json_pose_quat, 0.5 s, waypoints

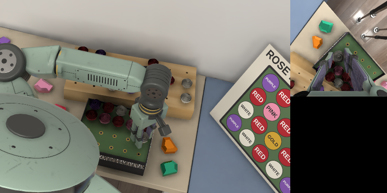R 557 -31 106, -1 0 -100, -92 40 0, 31. Base. Camera -137 -300 1261, 56 23 -79, 54 -83 13
{"arm": {"position": [0.557, -0.031, 0.106], "rotation": [0.002, 0.550, -0.835, -0.001], "gripper": 0.031}, "base": [0.000, 0.000, 0.000]}

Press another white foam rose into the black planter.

{"arm": {"position": [0.558, -0.031, 0.093], "rotation": [-0.001, 0.551, -0.834, 0.002], "gripper": 0.023}, "base": [-0.001, 0.001, 0.000]}
